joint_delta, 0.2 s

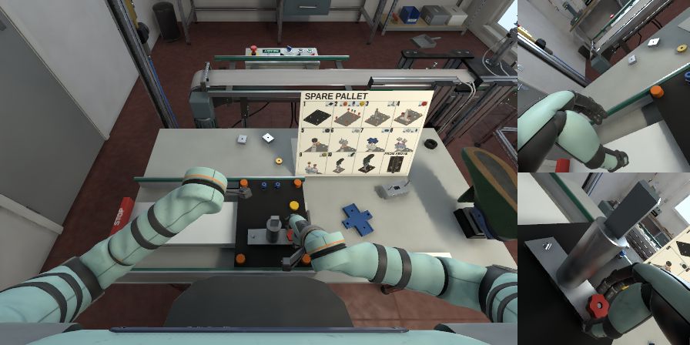R joints 19 41 -69 123 21 -86 98, 294 -94 87, 0 6 -100, 98 19 2, 39, tips 13 13 105, 20 64 105, 5 65 105. L joints 21 23 -44 124 48 -139 122, 371 119 190, 0 0 -100, -94 -35 0, 52, tips 12 -7 104, 17 -72 105, 3 -72 105. Torso joints 377. Base. Head 0 54. Camera 74 -1 718, 57 0 -82, 0 -100 0

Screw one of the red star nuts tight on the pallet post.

R615599404494504762303499t500501500i500500500m500500500 L500499502501501497500499t500500500i500500500m500499500 B500500500
